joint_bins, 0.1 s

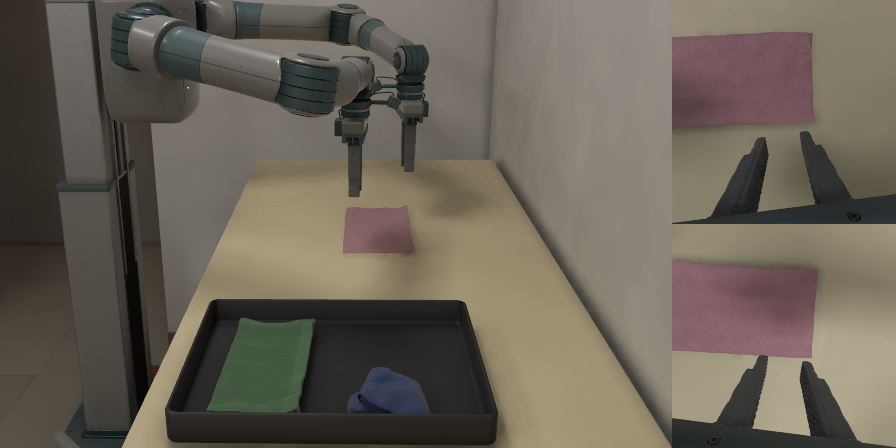R joints 82 37 -93 118 -99 86 -93, 513 -147 137, 0 0 -100, -9 -100 0, 40. L joints 87 21 -98 87 88 -81 -108, 644 69 136, -1 0 -100, -9 100 1, 40. Torso joints 762. Base. Camera 518 -1888 653, -3 94 -33, 100 3 -1

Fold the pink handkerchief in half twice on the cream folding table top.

130 123 129 130 130 129 126 79 130 123 128 126 130 127 121 79 127 128 128 128
